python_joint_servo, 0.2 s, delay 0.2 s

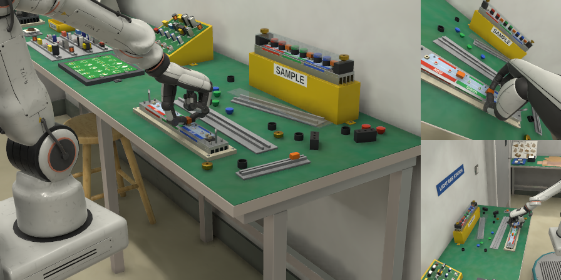R joints -7 -19 141 -44 28 45, 499 22 35, 6 -1 -100, 96 -26 6, 1, tips 25 50 154, 26 80 157, 9 64 89, -14 60 80, -31 59 73. Torso joints 334. Base. Camera -604 -1176 688, 64 66 -39, 71 -71 -3
arm.servo_j([-0.129, -0.329, 2.458, -0.761, 0.485, 0.785])
arm.gripper.move(0.001)
arm.move_thumb(0.025, 0.050, 0.154)
arm.move_index(0.026, 0.080, 0.157)
arm.move_middle(0.009, 0.064, 0.089)
arm.move_ring(-0.014, 0.060, 0.080)
arm.move_little(-0.031, 0.059, 0.073)
torso.move(0.334)
base.move(0.000, 0.000, 0.000)

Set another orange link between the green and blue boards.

arm.gripper.move(0.007)
arm.move_thumb(0.025, 0.046, 0.154)
arm.move_index(0.026, 0.085, 0.157)
arm.move_middle(0.010, 0.064, 0.089)
arm.move_ring(-0.014, 0.060, 0.079)
arm.move_little(-0.030, 0.059, 0.073)
